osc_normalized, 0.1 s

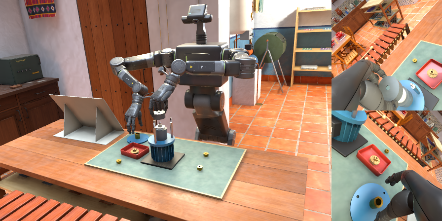R 417 -242 926, 0 0 -100, 100 4 0, 90, tips 15 -5 124, 23 98 126, 6 101 125, -10 40 66, -21 39 59. L 563 2 1095, -4 -10 -99, -93 37 0, 34, tips 16 -13 125, 15 -80 125, 6 -45 63, -10 -43 56, -22 -42 51. Base. Camera 1573 611 1519, -82 -47 -33, -47 88 -7

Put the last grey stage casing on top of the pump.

[0.000, 0.000, 0.000, 0.000, 0.000, 0.000, -0.52, 0.000, 0.000, 0.000, 0.000, -0.020, -0.001, 0.000, -0.022, 0.000, 0.000, 0.000, 0.000, 0.000, 0.000, 0.000, 0.000, 0.003, -0.062, 0.000, 0.000, 0.000, 0.61, 0.000, 0.000, 0.000, 0.001, 0.007, -0.003, 0.000, 0.000, 0.000, 0.000, 0.000, 0.000, 0.000, 0.000, 0.000, 0.000, 0.000, 0.000]
